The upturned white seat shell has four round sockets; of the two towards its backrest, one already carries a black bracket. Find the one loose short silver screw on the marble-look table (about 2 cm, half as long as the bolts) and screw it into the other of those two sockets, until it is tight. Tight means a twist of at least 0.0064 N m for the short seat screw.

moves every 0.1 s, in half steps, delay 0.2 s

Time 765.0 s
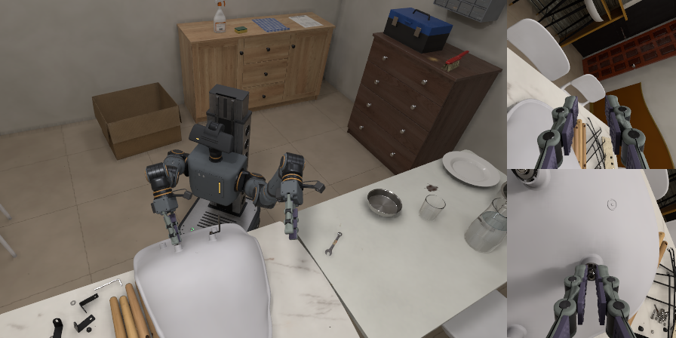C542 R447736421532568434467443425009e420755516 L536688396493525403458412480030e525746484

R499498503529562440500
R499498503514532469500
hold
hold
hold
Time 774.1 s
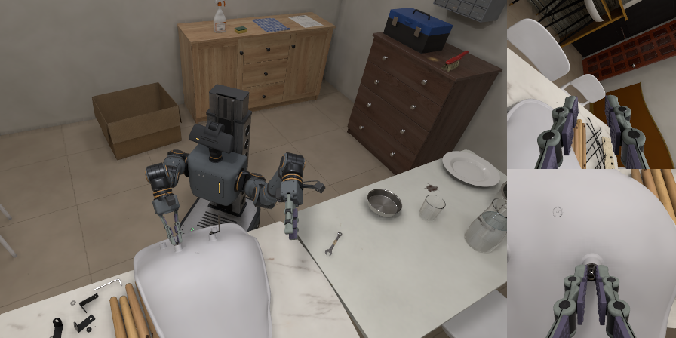C542 R447736421532568434413494451011e420754516 L536688396493525403458412480030e525746484

R498496505485470529500
R498496505471440559500
R498496505461418581500
R500498504459410589514
R499500503459408591500
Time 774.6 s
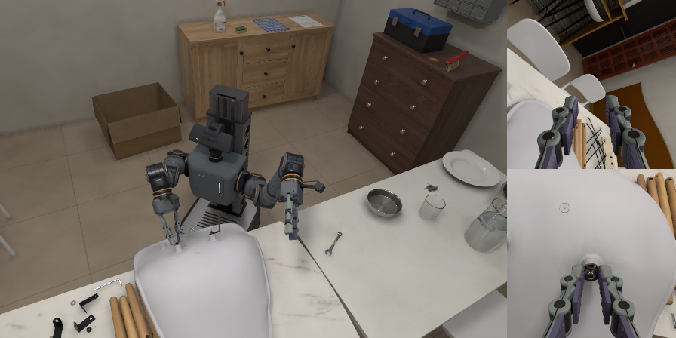C542 R447736421532568434423477440016e420755516 L536688396493525403458412480030e525746484

R499500503459408589500
R497498504457408590500
R498498505457408590500
R498498505458408592500
R500498504458408592500
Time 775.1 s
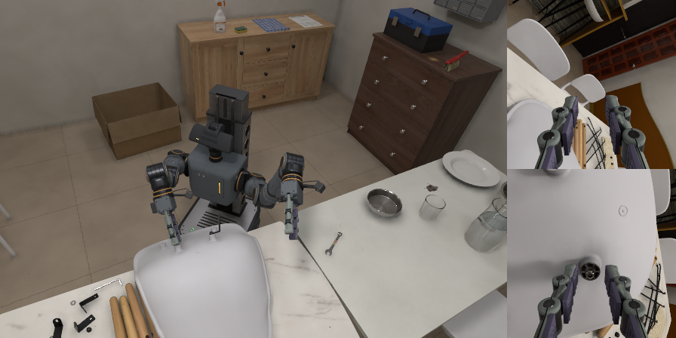C542 R447736421532568434517427434030e420755516 L536688396493525403458412480030e525746484

R499498503458408592500
R499498503459408589500
R499500503459408589500
R499498503459408589500
R499498503458408592500
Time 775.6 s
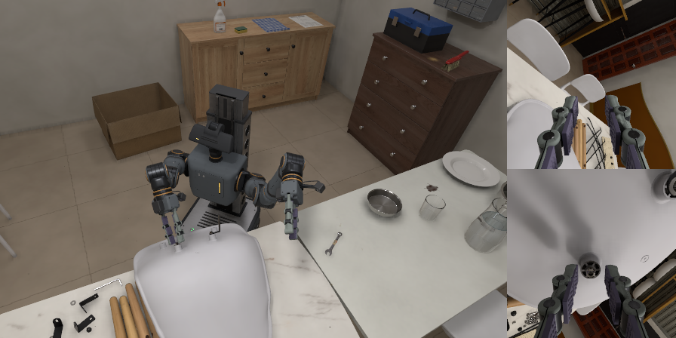C542 R447736421532568434588454495030e420755516 L536688396493525403458412480030e525746484

R497498504458408592500
R498498505457408590500
R500498504457408590500
R499498503457408590500
R499500503458408592500
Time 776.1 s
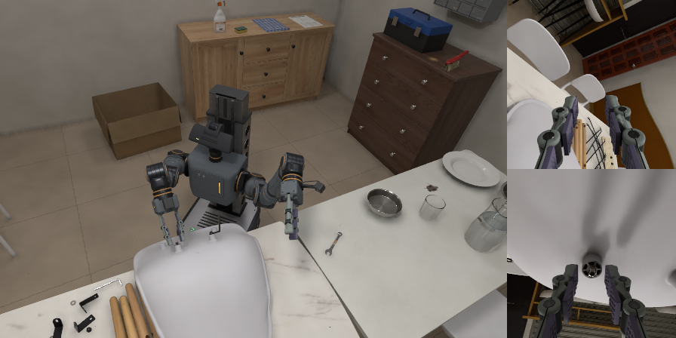C542 R447736421532568434580518557030e420754516 L536688396493525403458412480030e525746484

R499500503458408592500
R500498504457408590500
R500498504457408590500
R499498503457408590500
R499500503458408592500
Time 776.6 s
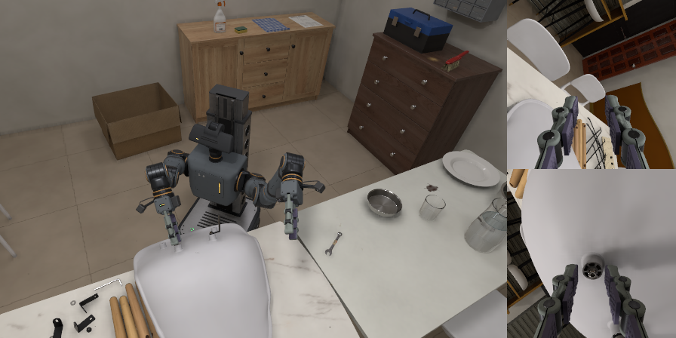C542 R447736421532568434498570571030e420755516 L536688396493525403458412480030e525746484

R499498503458408592500
R499500503459408589500
R499500503460414584500
R499500503471440560500
R499498503484468532500
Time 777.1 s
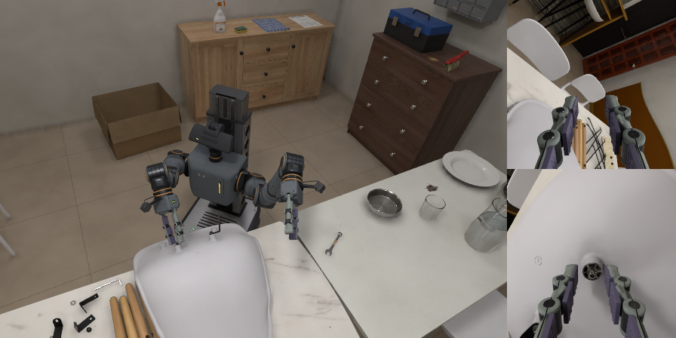C542 R447736421532568434418555516030e420755516 L536688396493525403458412480030e525746484

hold
hold
hold
R499498503499500498478
R497498504502506495500
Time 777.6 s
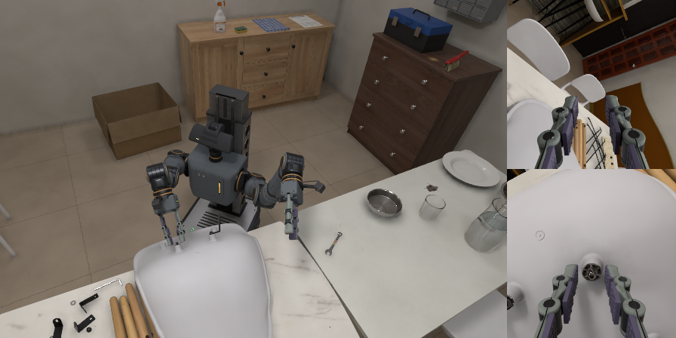C542 R447736421532568434406531486030e420755516 L536688396493525403458412480030e525746484

R497498504514532469500
R499498503529560440500
R500498504539582419500
R500498504541590411500
R500498504541592411500
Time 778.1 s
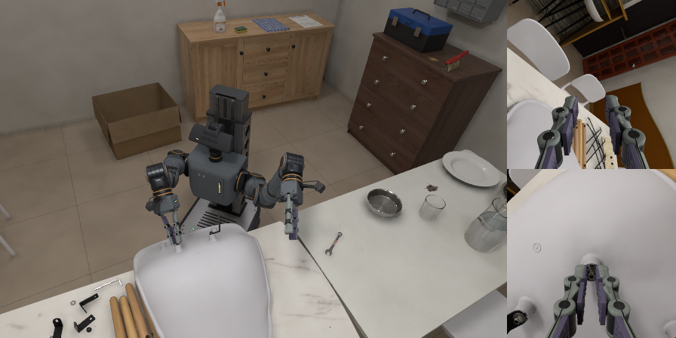C542 R447736421532568434415551511009e420755516 L536688396493525403458412480030e525746484

R502498504541592411500
R502498504541592409500
R502496504541592409500
R502496504541592409500
R501496502541592409500
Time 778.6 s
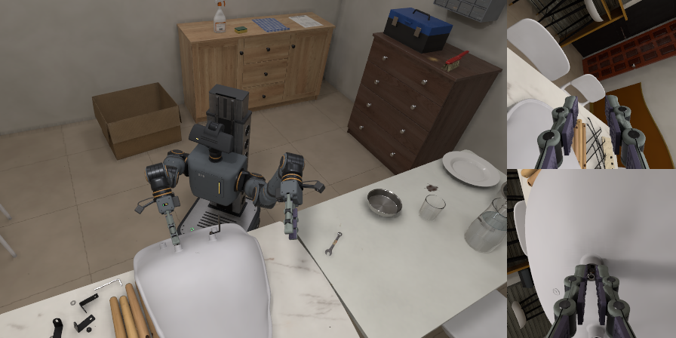C542 R446737421532568434491571569009e420755516 L536688396493525403458412480030e525746484

R501496502541592409500
R501494502541592409500
R501494502541592409500
R501494502541592409500
R498496501541594409500
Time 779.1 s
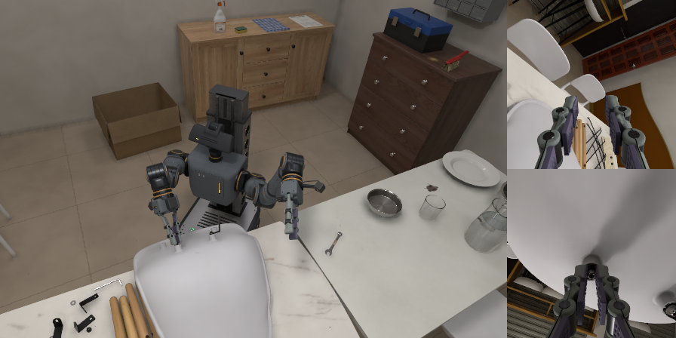C542 R447737421532569435576523561009e420755516 L536688396493525403458412480030e525746484

R498496501541594409500
R499498503541594409500
R499498503541592409500
R499498503541592409500
R499498503541592409500
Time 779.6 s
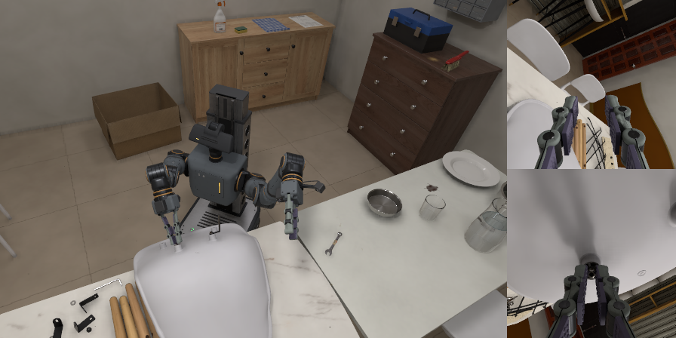C542 R447737421531568434584447486009e421754516 L536688396493525403458412480030e525746484

R499496503541592409500
R499496503541592409500
R501496502541592409500
R501496502541594409500
R501496502541594409500
